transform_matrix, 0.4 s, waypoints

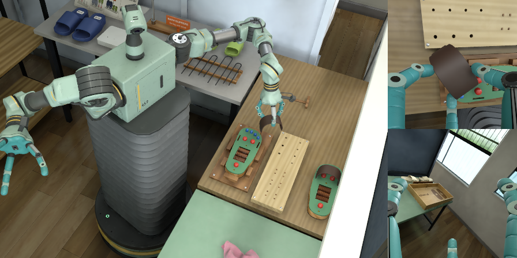R 206 -621 1342, 77 -63 -7, -64 -77 -1, 142, tips 0 -82 147, 71 41 147, -71 41 147. L 451 359 963, 24 -5 -97, 66 -72 20, 60, tips 0 41 147, 32 -21 146, -30 -19 146. Base. Camera 964 -829 2268, -41 52 -75, 76 65 4
right matrix: 0.051 -0.636 0.770 0.206 -0.050 -0.771 -0.635 -0.621 0.997 -0.006 -0.071 1.342; gripper: 0.142; thumb: 0.000 -0.082 0.147; index: 0.071 0.041 0.147; middle: -0.071 0.041 0.147
left matrix: 0.708 0.664 0.239 0.451 0.692 -0.720 -0.050 0.359 0.139 0.201 -0.970 0.963; gripper: 0.060; thumb: 0.000 0.041 0.147; index: 0.032 -0.021 0.146; middle: -0.030 -0.019 0.146
base: 0.000 0.000 0.000

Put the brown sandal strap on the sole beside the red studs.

right matrix: 0.050 -0.636 0.770 0.206 -0.050 -0.771 -0.634 -0.621 0.997 -0.006 -0.070 1.342
left matrix: 0.897 0.420 0.138 0.426 0.440 -0.875 -0.202 0.297 0.036 0.242 -0.970 0.957; gripper: 0.046; thumb: 0.000 0.036 0.146; index: 0.029 -0.017 0.146; middle: -0.029 -0.017 0.146
